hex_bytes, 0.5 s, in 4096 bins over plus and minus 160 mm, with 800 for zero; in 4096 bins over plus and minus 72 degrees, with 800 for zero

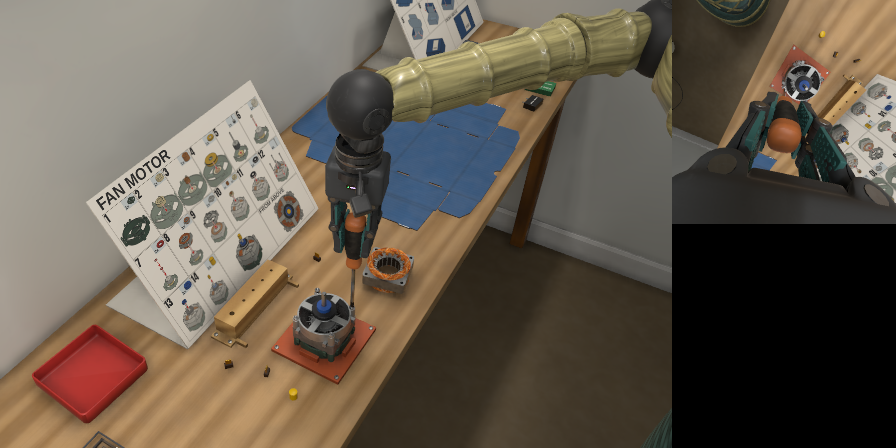R 32 680 717, -1 100 3, -96 -1 26, 27. Camera 921, 0 68 74, 100 0 0

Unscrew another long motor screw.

7F68057FD7DF8041DBFED
